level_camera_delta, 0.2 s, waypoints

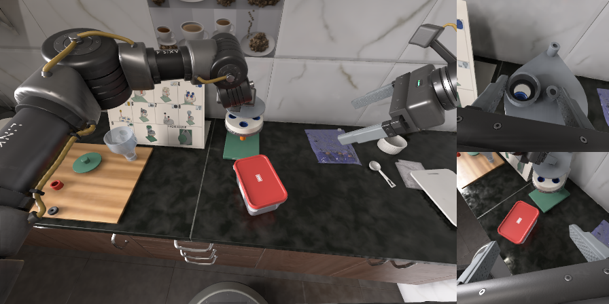R 255 243 303, -50 77 40, 54 -9 84, 110. L 32 368 563, 9 64 77, 99 0 -12, 77. Base. Camera 610, 0 75 66, 100 0 0

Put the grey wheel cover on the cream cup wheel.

R500500500 L500506499500500500490 B500500500
